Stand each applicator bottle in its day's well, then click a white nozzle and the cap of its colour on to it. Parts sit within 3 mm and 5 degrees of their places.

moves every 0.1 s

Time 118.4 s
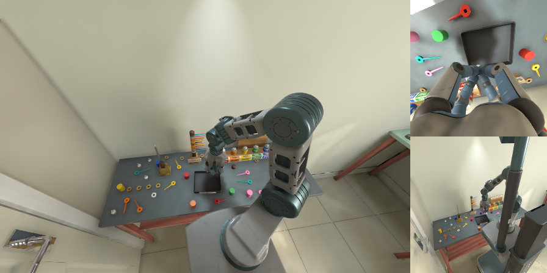C547 R513669349500600500438500579001t500491657i510500658m500511657r490500658e549554311

R540488538500484499500t500514491i474500483m500476484r526500483
R538487540500486500500t500515491i473500482m500475483r527500482
R535486542500488500500i472500481m500474482r528500481e513506510
R533486543501491499500t500516490i471501480m500473481r529501480
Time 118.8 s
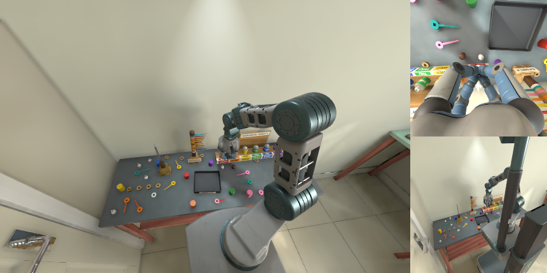C547 R530664366499600499423500564001t500491656i510500658m500511657r490500658e555555315

R530487541501495499500i470501479m500472480r530501479
R526488539t500517489i469501478m500471479r531501478
R522491532t500518489i468501477m500470478r532501477
R517493525i467501476m500469478r533501476
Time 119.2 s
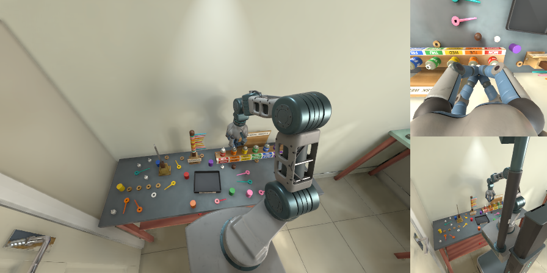C547 R541658383500600500420500561001t500491656i510500658m500511657r490500658e558558322

R510498515t500519488i466501475m500468477r534501475
R504504506i465501474m500467476r535501474
Rt500520487i465501473m500467475r536501473
R500502500t500521486i464501471m500466473r536501471
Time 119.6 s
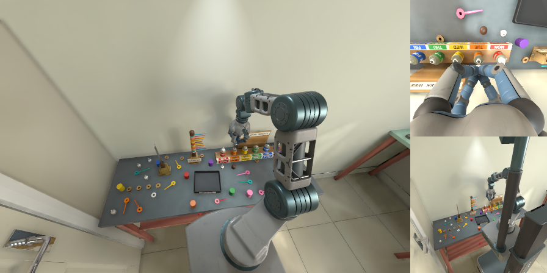C547 R544659387500600500420500561001t500491656i510500658m500510657r490500658e558559325

Ri463501470m500465472r537501470
R500500500500499500500t500522485i462501469m500464471r538501469
Ri461501468m500463470r539501468
Rt500523484i460501467m500462469r540501467
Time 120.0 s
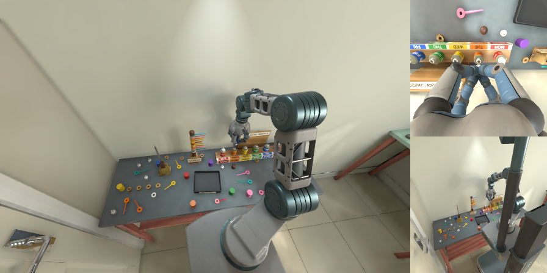C547 R544659387500600500420500560000t500491656i510500658m500510657r490500658e558559325

Ri459501466m500462468r541501466
Rt500524483i459501464m500461466r541501464
R500501500t500525483i458501463m500460466r542501463
R500509500i457501462m500459465r543501462
R500517500t500526482i456501461m500459464r544501461
R500520500t500526481i456501459m500458462r544501459
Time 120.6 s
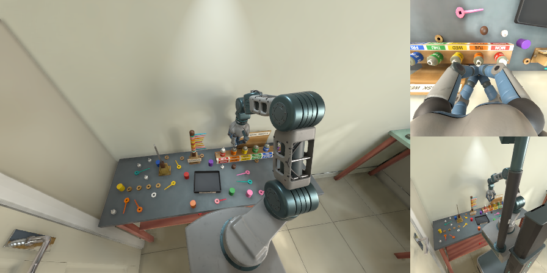C547 R544662387500600500420500560000t500491656i510500658m500510657r490500658e558560327

R500519500t500527480i455501458m500457461r545501458
R500514500i454501457m500457460r546501457
R500510500t500528480i454501456m500456459r546501456
R500508500t500528479i453501454m500455457r547501454
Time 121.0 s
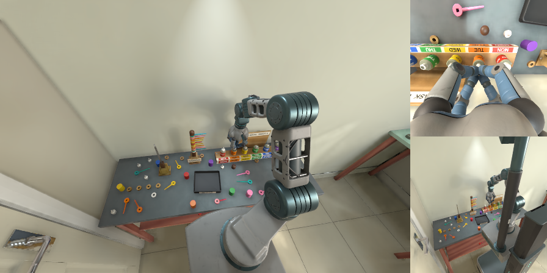C547 R544669387500600500420500560000t500491656i510500658m500510657r490500658e557562329

R500508500i453501453m500455456r548501453
R500510500t500529478i452501452m500454455r548501451
R500512500t500530477i451501450m500454453r549501450
R500514500i451501449m500453452r549501449
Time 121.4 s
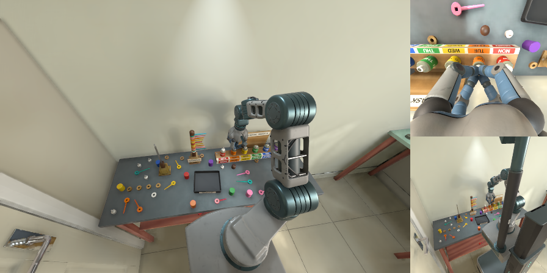C547 R544672387500600501420500560000t500491656i509500658m500510657r490500658e557563331

R500514500t500533473
R500515500t500533472i450500448m500452451r550500448
Rt500534472i450500447m500452450r550500447
R500509500t500534471i449500445m500451448r551500445
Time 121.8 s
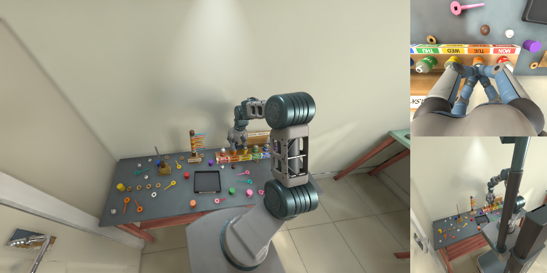C547 R544672388500600501420499560000t500491656i509500658m500510657r491500658e557563332

R500503500
R500497500
R500493499
R500492500
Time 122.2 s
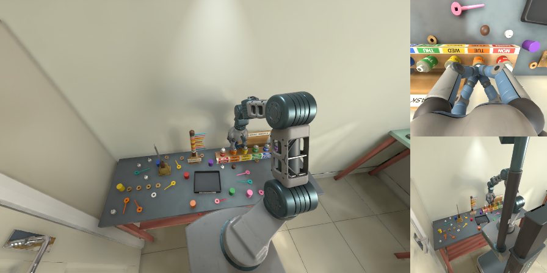C547 R544670387500600500420500560000t500492655i510500658m500510657r491500658e557562330

R500494500
hold
hold
hold
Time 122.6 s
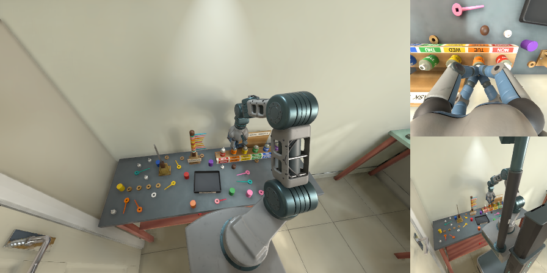C547 R544669387500600500420500560000t500492655i510500658m500510657r491500658e557562329

hold
R500505500
R500509500t500527480i457500462m500459464r543500462
R500508500t500510494i483500490m500484490r517500490
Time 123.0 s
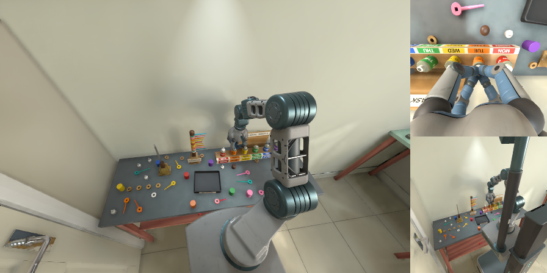C547 R544671387500600500420500560000t500492656i510500658m500511657r490500658e557562330

R500505500t500499500i501500500m500501500r499500500
Rt500497500i503500500m500503500r497500500
Rt500496500i505500500m500505500r495500500
Rt500489500i511500499m500510499r489500499
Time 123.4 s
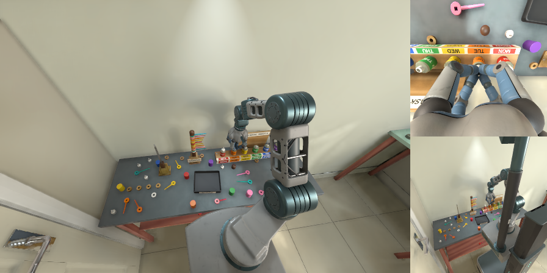C547 R544672387500600500420500560009t500487656i514500658m500515657r486500658e557562331

Rt500488501i512500499m500509500r488500499
Rt500494501m500505500r493500499
Ri502500500r498500500
Ri498500501r501500501
hold
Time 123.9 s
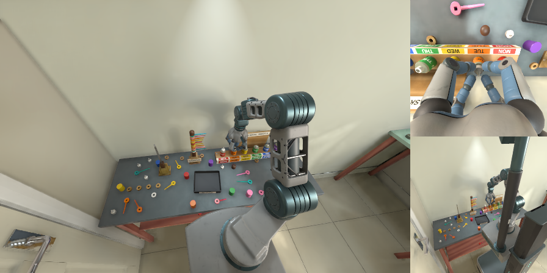C547 R544672387500600500420500560024t500479657i522500657m500521657r478500657e557563331

R500499500t500499500i500500501m500501500r499500500
R500496500i501500500r499500500
R500492500
R498488499
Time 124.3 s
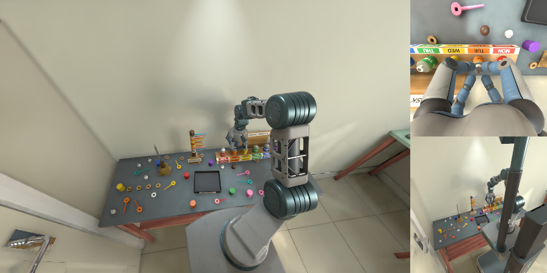C547 R544670387500600500420500560025t500478657i522500658m500522657r477500658e557562330

R496485497
R490486491e500495487
R484488485
R475491479
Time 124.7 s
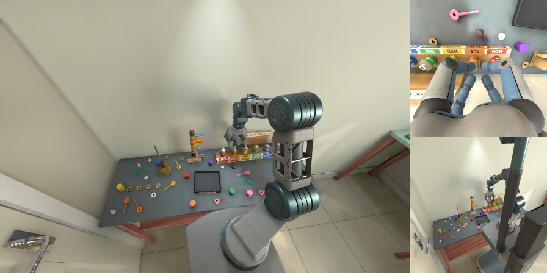C547 R540665383500600501420500560025t500478657i522500658m500522657r477500658e556560325

R468494474
R462497469
R458498467
R455499468499499500500
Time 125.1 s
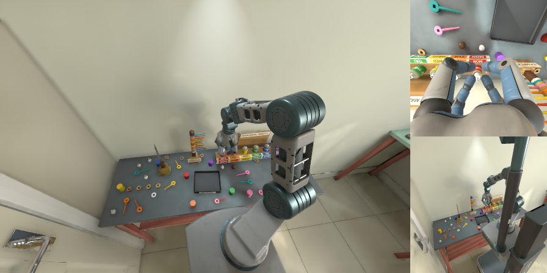C547 R525663371500600501420500560025t500478657i522500658m500522657r477500658e552556318

R454499470499498500500
R453499471
R452499472
R452499474500499501500
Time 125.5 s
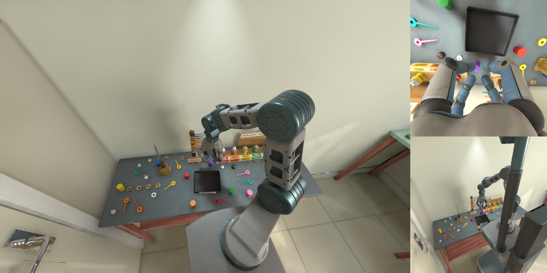C547 R505662358501600501419500559025t500478657i522500658m500522657r477500658e544554316

R451499475
R451499475e477504500
R450499476499499500500e473507502
R450499477
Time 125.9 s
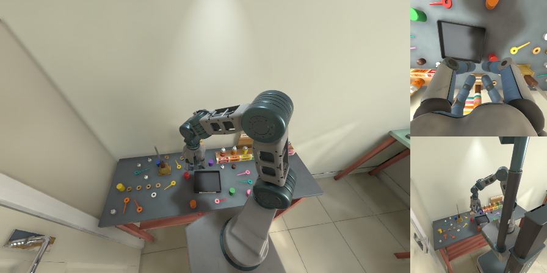C547 R484662347500600500418500558025t500478657i522500658m500522657r477500658e534556316

R450499478
R449500480
R449499482
R448499485500501501500
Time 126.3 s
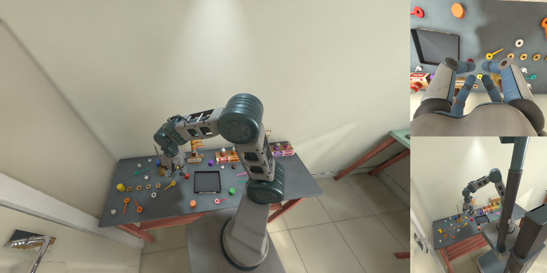C547 R462662338501600500418501558025t500478657i522500658m500522657r477500658e519559317

R446500489
R446500495500501501500
R446500501
R448501510500501500500
